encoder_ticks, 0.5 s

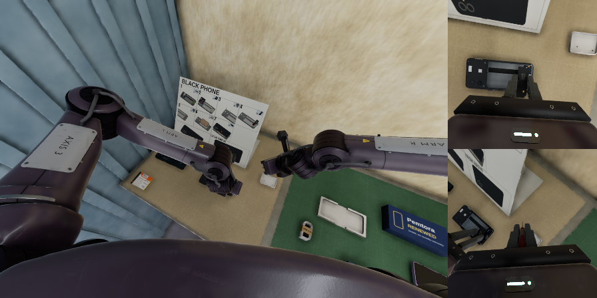R joints 102 54 -125 126 -39 -30 -55, 462 -134 972, 48 23 -85, 42 -91 0, 10. L joints 86 17 -118 112 -57 -35 -20, 396 7 888, 35 -12 -93, -33 -94 0, 21. Torso joints 809. Base. Head 5 54. Camera 129 5 1510, 58 5 -81, 9 -100 0
3206,2657,629,3486,1604,1710,1423,10,3026,2246,710,3327,1399,1645,1824,21,809,0,0,2048,2106,2662

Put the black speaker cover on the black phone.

3206,2656,630,3487,1603,1709,1424,0,3004,2216,707,3283,1414,1643,1811,18,809,0,0,2048,2107,2662
